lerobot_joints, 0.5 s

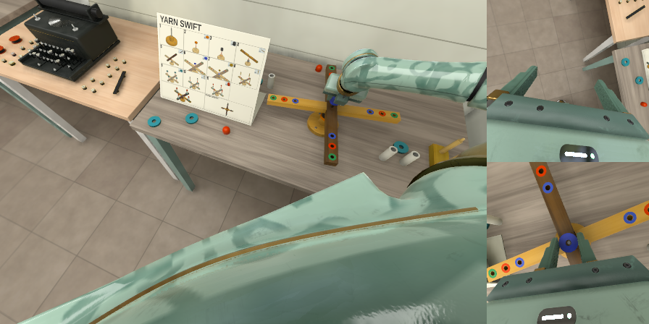R joints 40 76 -60 104 62 -76 -73, 439 -512 144, 35 -35 -87, -71 -71 0, 35. L joints 68 81 -59 132 94 -104 -77, 419 383 333, 47 18 -86, 35 -94 -1, 110. Torso joints 420. Base. Camera 99 -25 638, 43 -18 -89, -39 -92 0
{"right_j1.pos": 39.6, "right_j2.pos": 76.0, "right_j3.pos": -60.2, "right_j4.pos": 103.9, "right_j5.pos": 62.0, "right_j6.pos": -76.2, "right_j7.pos": -73.4, "right_grip.pos": 31, "left_j1.pos": 67.6, "left_j2.pos": 81.3, "left_j3.pos": -59.4, "left_j4.pos": 132.4, "left_j5.pos": 94.4, "left_j6.pos": -103.9, "left_j7.pos": -77.5, "left_grip.pos": 100, "t1.pos": 420.0, "forward.pos": 0.0, "left.pos": 0.0, "turn_left.pos": 0.0}

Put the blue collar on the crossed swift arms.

{"right_j1.pos": 38.0, "right_j2.pos": 74.0, "right_j3.pos": -61.0, "right_j4.pos": 101.3, "right_j5.pos": 58.7, "right_j6.pos": -73.5, "right_j7.pos": -73.3, "right_grip.pos": 0, "left_j1.pos": 67.6, "left_j2.pos": 81.3, "left_j3.pos": -59.4, "left_j4.pos": 132.4, "left_j5.pos": 94.4, "left_j6.pos": -103.9, "left_j7.pos": -77.5, "left_grip.pos": 100, "t1.pos": 420.0, "forward.pos": 0.2, "left.pos": 0.0, "turn_left.pos": 0.0}
